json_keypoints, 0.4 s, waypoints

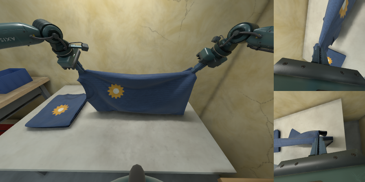R 595 -315 1137, 48 25 -84, 12 -97 -22, 3. L 597 305 1136, 50 0 -87, -87 0 -50, 3. Base. Head 0 34. Camera 118 0 1326, 82 0 -57, 0 -100 0
{"right": {"points": [536.7, -345.7, 1237.3, 593.2, -304.2, 1139.2, 596.0, -326.1, 1134.2]}, "left": {"points": [536.5, 304.9, 1240.0, 586.6, 305.1, 1130.4, 606.5, 305.1, 1141.9]}, "base": [0.0, 0.0, 0.000], "head": [0.001, 0.601]}

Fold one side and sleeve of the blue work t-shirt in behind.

{"right": {"points": [562.4, -345.5, 1237.7, 619.3, -305.2, 1139.5, 621.8, -324.6, 1135.0]}, "left": {"points": [563.0, 304.9, 1239.7, 614.5, 305.3, 1130.8, 631.8, 305.3, 1140.8]}, "base": [-25.6, 0.0, 0.000]}
